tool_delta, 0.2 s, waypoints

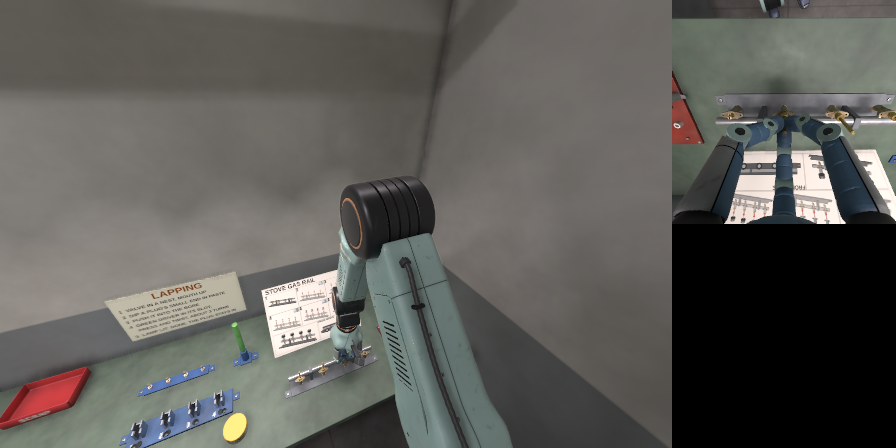R 30 709 414, 0 100 0, -99 0 16, 0, tips 0 -8 147, 7 4 146, -7 4 147. Base. Camera 800, 0 49 87, 100 0 0

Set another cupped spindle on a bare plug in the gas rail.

R500500500500500500499t500503498i496497498m504498498
